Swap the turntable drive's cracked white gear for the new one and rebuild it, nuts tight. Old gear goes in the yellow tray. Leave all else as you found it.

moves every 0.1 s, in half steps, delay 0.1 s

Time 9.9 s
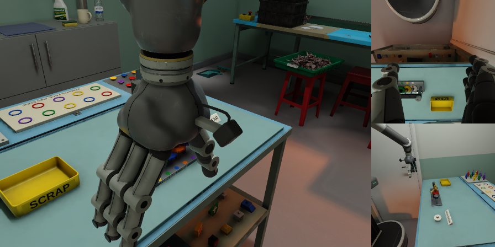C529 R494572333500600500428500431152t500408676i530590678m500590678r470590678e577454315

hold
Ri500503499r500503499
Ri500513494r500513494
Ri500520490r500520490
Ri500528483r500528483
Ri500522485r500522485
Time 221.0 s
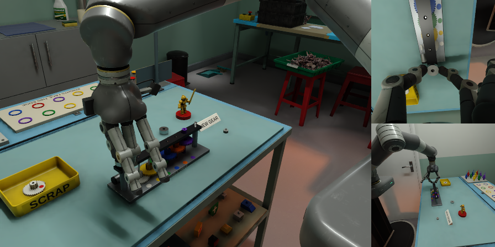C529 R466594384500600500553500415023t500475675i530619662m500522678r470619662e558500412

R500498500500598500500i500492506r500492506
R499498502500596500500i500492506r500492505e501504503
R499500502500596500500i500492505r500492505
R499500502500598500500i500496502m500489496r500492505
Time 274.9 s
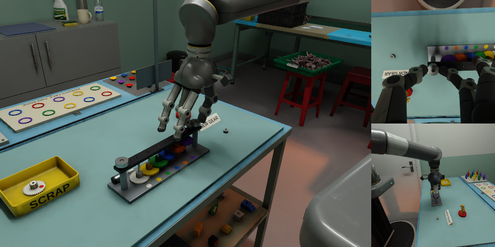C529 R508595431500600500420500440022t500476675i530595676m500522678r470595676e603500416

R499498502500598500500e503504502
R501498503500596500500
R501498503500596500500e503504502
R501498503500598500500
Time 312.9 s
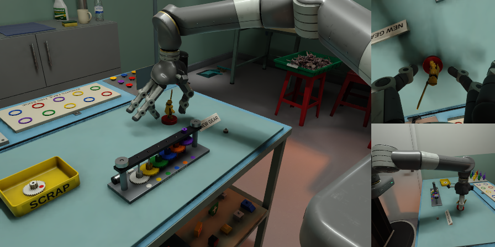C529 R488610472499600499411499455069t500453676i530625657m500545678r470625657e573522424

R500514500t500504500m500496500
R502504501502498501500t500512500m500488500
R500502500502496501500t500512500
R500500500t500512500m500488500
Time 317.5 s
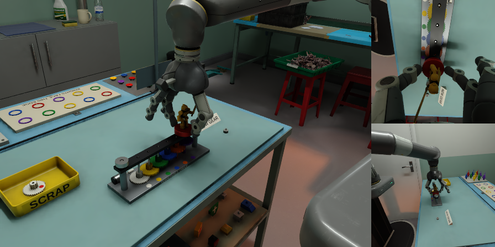C529 R500594422499600501424499565052t500461676i530601673m500537679r470601674e597502418

R500460500t500491500i500511493m500509500r500512493e504482490
R500436500i500516490r500516490e505472484
R500420500i500516489m500505499r500516489e504462479
R500414500i500512491r500513490e503458476
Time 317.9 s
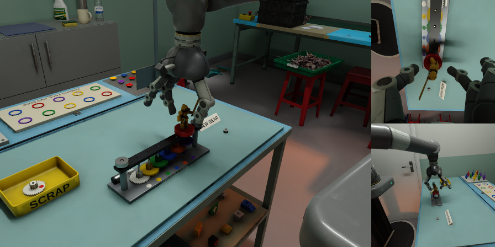C529 R500584422499600501426498567068t500454676i530613666m500545679r470613667e598498415

R500412500i500509493r500509493e501458475
R504414500r500506495e503460473
R520420510i500504497e512462472
R537430521499500497500e526468474
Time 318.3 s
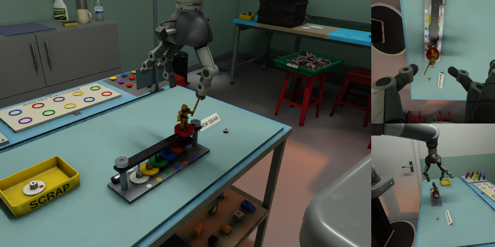C529 R501564422499600501426498567070t500452676i530624658m500546678r470623658e600489410

R552454530r500501499
R557480533
R543494525498500499500
R525500513
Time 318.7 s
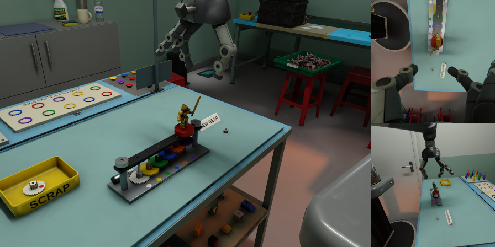C529 R512556429499600500426499567070t500452676i530625657m500546678r470624657e608484404

R508502505
hold
hold
hold
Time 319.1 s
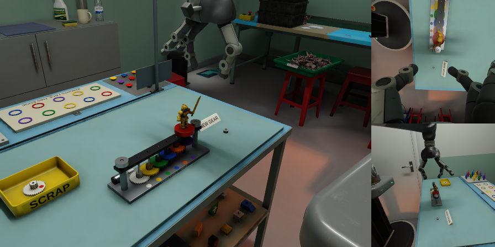C529 R514556430500600500426500567070t500452676i530625657m500546678r470624657e610484404

hold
hold
hold
hold
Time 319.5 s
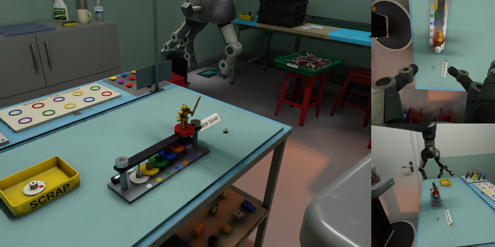C529 R514556430500600500426500567070t500452676i530625657m500546678r470624657e610484404

hold
hold
hold
hold
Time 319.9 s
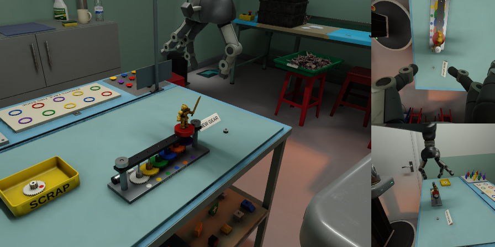C529 R514556430500600500426500567070t500452676i530625657m500546678r470624657e610484404

done
